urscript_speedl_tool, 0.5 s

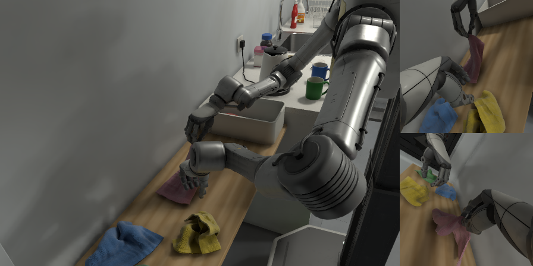R -48 644 950, -27 95 -17, -76 -32 -56, 0, tips 19 49 130, 26 65 135, 6 65 136, -11 60 132. L -48 675 727, 0 100 0, 47 0 -88, 35, tips 14 -25 134, 25 -76 135, 7 -76 135, -11 -76 132. Camera 818, -3 54 84, 100 6 0

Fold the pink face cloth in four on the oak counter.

speedl(in_tool([-0.009, -0.041, -0.069, -0.01, -0.02, 0.13]), a=5) # right
rq_move(255) # right
set_thumb([0.000, 0.000, 0.000]) # right
set_index([0.000, 0.000, 0.000]) # right
set_middle([0.000, 0.000, 0.000]) # right
set_ring([0.000, 0.000, 0.000]) # right
speedl(in_tool([0.000, 0.000, 0.000, 0.00, 0.00, 0.00]), a=5) # left
rq_move(169) # left
set_thumb([0.000, 0.000, 0.000]) # left
set_index([0.000, 0.000, 0.000]) # left
set_middle([0.000, 0.000, 0.000]) # left
set_ring([0.000, 0.000, 0.000]) # left
